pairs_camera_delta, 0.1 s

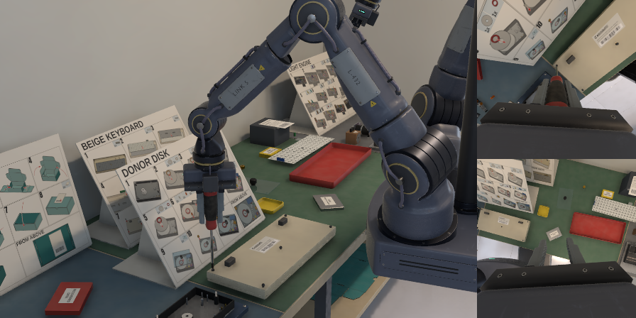R 293 -311 1699, -36 84 40, 23 -34 91, 38. L -61 128 1372, 2 94 34, 99 -5 9, 29. Base. Camera 754, -2 -94 -34

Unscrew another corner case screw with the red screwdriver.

R: position x=+0 y=+0 z=+0 | L: position x=-2 y=+0 z=+0 rotation rx=+0.7 ry=+28.2 rz=+10.1 grip=-28
